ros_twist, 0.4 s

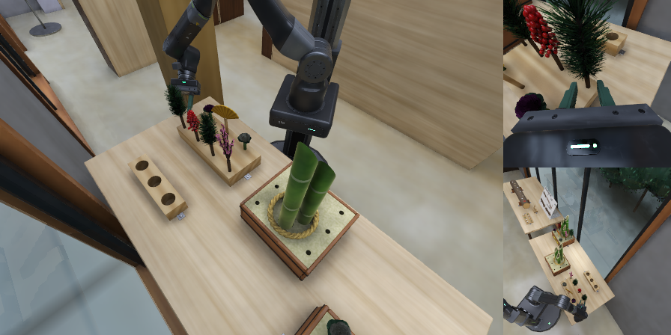R 291 -459 121, 79 17 -59, 21 -98 0, 37. Camera 880 37 736, -55 -19 -82, -33 95 0

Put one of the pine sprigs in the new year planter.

twist: {linear: {x: 0.072, y: 0.016, z: -0.055}, angular: {x: 0.00, y: 0.00, z: 0.00}}
gripper: {position: 0.037}
